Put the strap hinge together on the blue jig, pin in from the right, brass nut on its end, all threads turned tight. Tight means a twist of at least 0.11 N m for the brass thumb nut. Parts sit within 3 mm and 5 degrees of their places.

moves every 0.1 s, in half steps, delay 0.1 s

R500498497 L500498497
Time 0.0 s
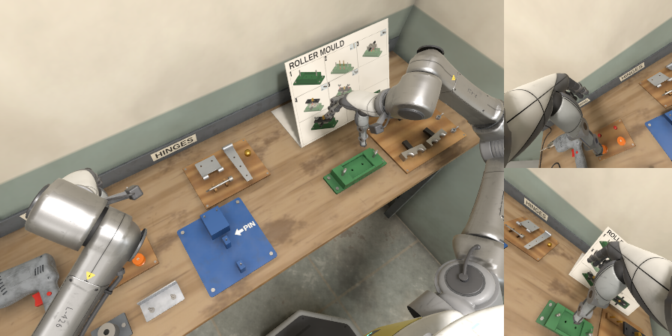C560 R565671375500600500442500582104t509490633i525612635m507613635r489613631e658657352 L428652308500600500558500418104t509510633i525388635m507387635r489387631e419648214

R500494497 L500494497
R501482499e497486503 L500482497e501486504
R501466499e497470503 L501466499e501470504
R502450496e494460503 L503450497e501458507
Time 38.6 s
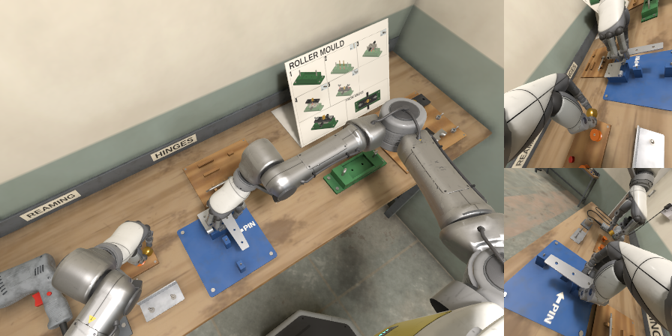C560 R487708321500600501415500447027t515528634i526571635m507572635r489546560e591654363 L437699299500600500479500402007t516465635i516432636m507452573r489455564e418639188

R503526465t500512497
R505526485t500512497
R504518496t500512497
R503508500t500512497
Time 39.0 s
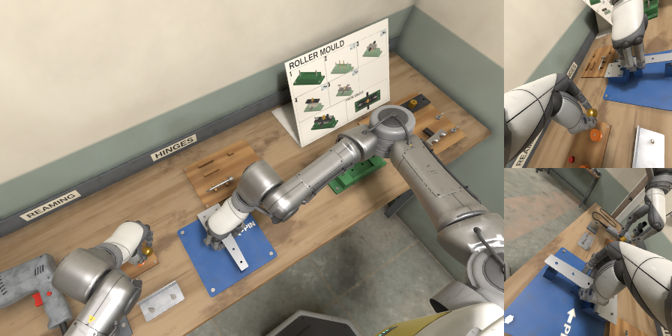C560 R487713311500600500415500447027t515528634i526571635m507572635r489546560e587658362 L437699299500600500479500402007t516465634i516432636m507452573r489455564e418639188

Rt500512497
Rt500512497
R503498500t500512497
Rt500512497
Rt500512497
Rt500512497
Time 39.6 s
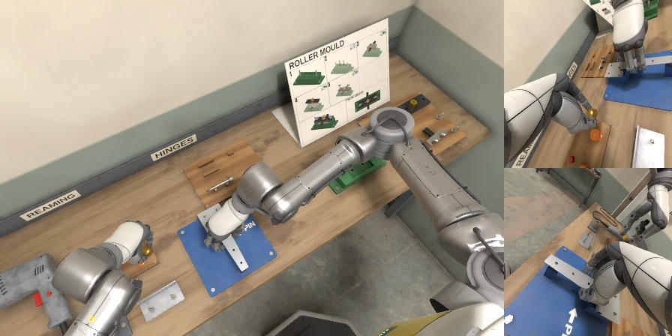C560 R487715312500600500415500447027t515528634i526571635m507572635r489546560e588659362 L437699299500600500479500402007t516465635i516432636m507452573r489455564e418639188

Rt500512497
R501500499501500499500t500512497
R500502500503500497500t500512497
R500506500503500497500t500512497
R501508499t500512497
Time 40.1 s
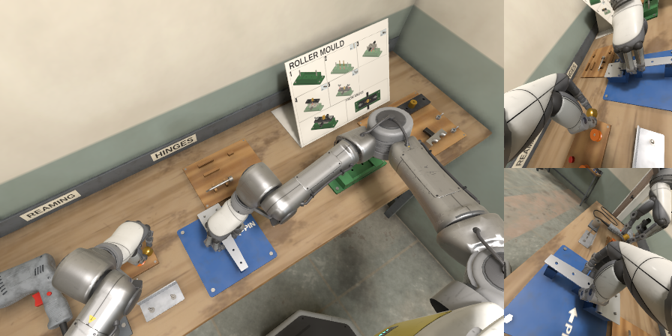C560 R486716312501600501415502447027t515528634i526571635m507572635r489546560e587659362 L437699299500600500479500402007t516465634i516432636m507452573r489455564e418639188

R503506500501500499500t500512497
Rt500512497
Rt500512497
Rt500512497
Rt499512497
Rt499512497
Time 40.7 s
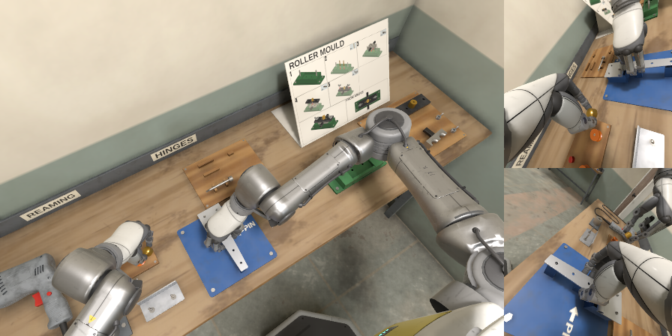C560 R486717312502600502415503447027t515528634i526571635m507572635r489546560e586660361 L437699299500600500479500402007t516465635i516432636m507452573r489455564e418639188

Rt499512497
R503498497t499512497
R502498496500502500500t499512497
Rt499512497
Rt499512497m500494498
R504496499t499512497
Rt499512497
Rt499512497
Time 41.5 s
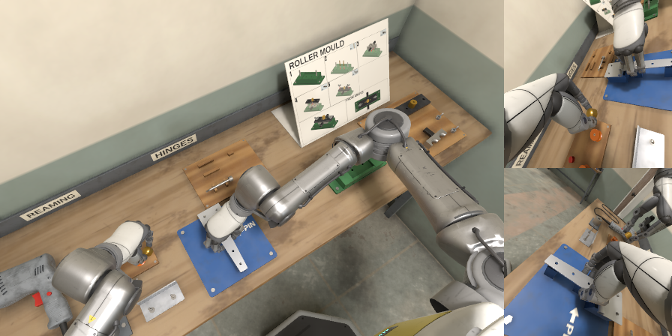C560 R486717311503600502415503448027t515528634i526571635m507572635r489546560e586660361 L437699299500600500479500402007t516465635i516432636m507452573r489455564e418639188

Rt499512497
Rt499512497
Rt499512497
R503498500t499512497
Rt499512497
Rt499512497
Rt499512497
Rt499512497
Rt499512497
Rt499512497
Rt499512497
R504500499t499512497
R504502499t499512497
R503504500t499512497
R503504500t499512497
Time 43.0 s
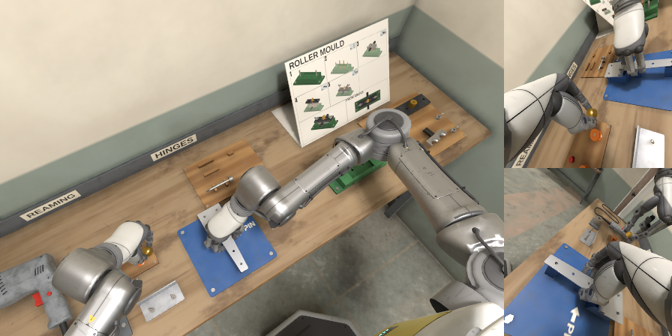C560 R487717312503600502415503448027t515528634i526571635m507572635r489546560e586660361 L437699299500600500479500402007t516465635i516432636m507452573r489455564e418639188

Rt499512497
R503502500t499512497
Rt499512497
Rt499512497
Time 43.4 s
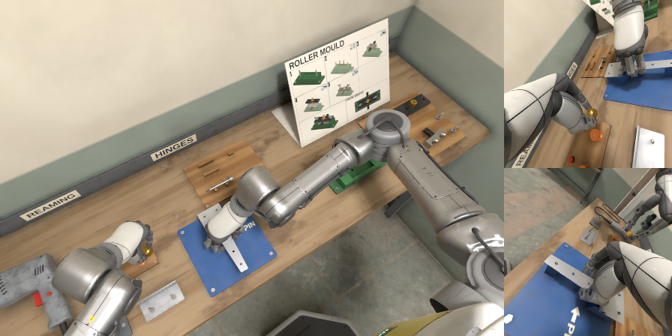C560 R486719312503600502415503448027t515528634i526571635m507572635r489546560e586661361 L437699299500600500479500402007t516465634i516432636m507452573r489455564e418639188

Rt499512497
Rt499512497
Rt499512497
Rt499512497
Rt499512497
Rt499512497
R504500499t499512497
R504502499t499512497
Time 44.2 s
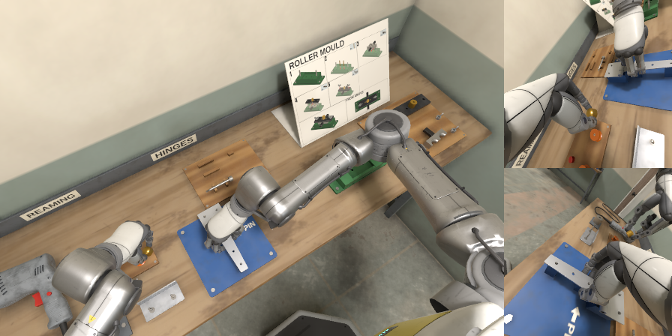C560 R486719312503600502415503448027t515528634i526571635m507572635r489546560e586661361 L437699299500600500479500402007t516465635i516432636m507452573r489455564e418639188

R504502499t499512497
R501502499t499512497
Rt499512497
Rt499512497
